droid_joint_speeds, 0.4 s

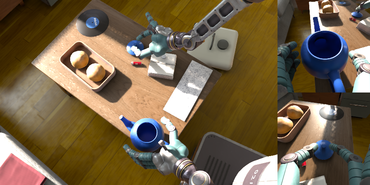R joints 49 77 16 84 148 31 -121, 840 -463 551, 80 2 -60, 4 -100 2, 38, tips 0 -35 232, 37 163 208, 0 32 234, -37 163 208. L joints 62 109 29 118 -26 -62 0, 571 -33 550, 77 -30 -57, -36 -93 0, 189, tips 0 110 232, 37 -107 234, 0 -107 234, -37 -107 234. Torso joints 65. Camera 459 158 1727, 20 -29 -93, -89 -44 -5

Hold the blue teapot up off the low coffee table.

[0.00, 0.03, 0.00, -0.05, -0.02, -0.01, 0.02, 0.81, 0.000, 0.000, 0.000, 0.000, 0.000, 0.000, 0.000, 0.000, 0.000, 0.000, 0.000, 0.000, 0.00, 0.00, 0.00, 0.00, 0.00, 0.00, 0.00, 0.10, 0.000, -0.014, 0.002, 0.000, 0.014, 0.000, 0.000, 0.014, 0.000, 0.000, 0.014, 0.000, 0.000]
